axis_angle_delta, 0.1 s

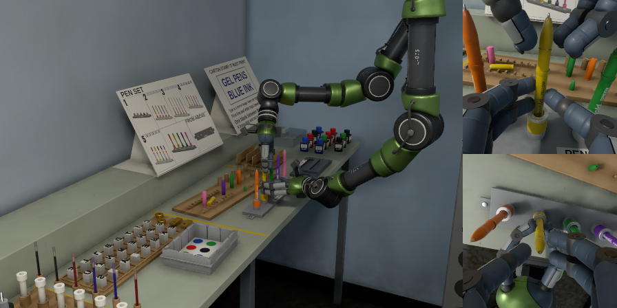R 510 107 989, 1 -1 -100, 30 -96 1, 17, tips 0 -18 145, 12 17 147, -12 16 147. L 508 108 924, 99 0 -17, 0 -100 0, 6, tips 0 12 145, 12 -12 146, -12 -11 146. Base. Camera -114 1621 1545, 42 -86 -30, -90 -44 0

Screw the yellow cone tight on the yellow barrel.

right position: 0.2 -0.3 0.0; rotation: -0.02 -0.02 1.00 36.5; gripper: 1.8; thumb: 0.0 -0.1 0.1; index: 0.0 0.0 0.0; middle: 0.0 0.0 0.0
left position: 0.0 0.0 0.0; gripper: 0.0; thumb: 0.0 -0.5 -0.2; index: 0.0 0.4 -0.1; middle: 0.0 0.2 -0.1
base: 0.0 0.0 0.0
